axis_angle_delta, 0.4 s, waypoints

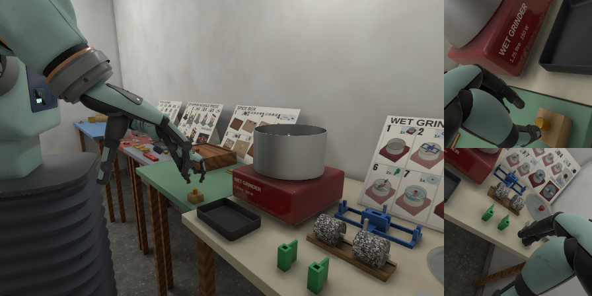R 310 -429 261, 0 0 -100, 100 0 0, 81, tips 13 -10 103, 18 89 104, 3 90 105. L 456 -16 75, 0 0 -100, -98 22 0, 15, tips 13 -20 105, 13 -59 105, 5 -37 62. Base. Camera 312 -739 364, 31 92 -24, 95 -32 -2

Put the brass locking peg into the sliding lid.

right position: 0.0 0.0 0.0; rotation: -0.74 -0.67 0.00 0.1
left position: 0.0 0.1 -0.9; gripper: 1.5; thumb: 0.0 0.0 0.0; index: 0.0 0.0 0.0; middle: 0.0 0.0 0.0
base: 0.0 0.0 0.0
